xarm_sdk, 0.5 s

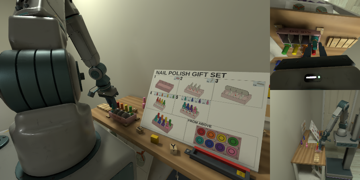R 383 280 70, 33 7 -94, -21 98 0, 24. Base. Camera 19 -290 341, 67 69 -27, 71 -70 -6
arm.set_servo_cartesian([383.2, 279.6, 69.7, 180.0, 19.8, -168.1])
arm.set_gripper_position(188)
base.move(0.0, 0.0, 0.0)

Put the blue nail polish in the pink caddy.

arm.set_servo_cartesian([386.4, 277.1, 96.8, 179.6, 20.1, -170.0])
